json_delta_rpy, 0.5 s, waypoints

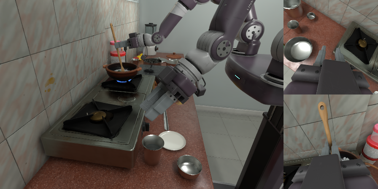R 701 -169 341, 98 -1 -21, -1 -100 0, 11. L 456 367 281, 64 29 -71, 42 -91 1, 34. Base. Camera 415 739 511, 14 -88 -44, -99 -17 2

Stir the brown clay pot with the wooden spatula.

{"right": {"position": {"x": 46.0, "y": -35.6, "z": -0.5}, "rotation": {"roll": 0.5, "pitch": -0.1, "yaw": 0.1}, "grip": 0.00}, "left": {"position": {"x": 0.8, "y": 0.9, "z": -0.6}, "rotation": {"roll": -0.1, "pitch": 0.0, "yaw": 0.0}}}
